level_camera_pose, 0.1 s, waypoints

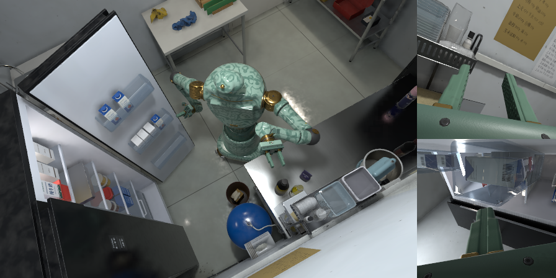R -490 1601 869, -60 -53 -60, -53 83 -20, 0. L 140 1162 334, 22 -18 -96, -95 -25 -18, 44. Base. Camera 2518, -15 91 38, 99 16 0
R378900467440447440447583480000 L535791334522482404405475482044 B500500500

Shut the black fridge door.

R373909485442446438447582478000 L535791333
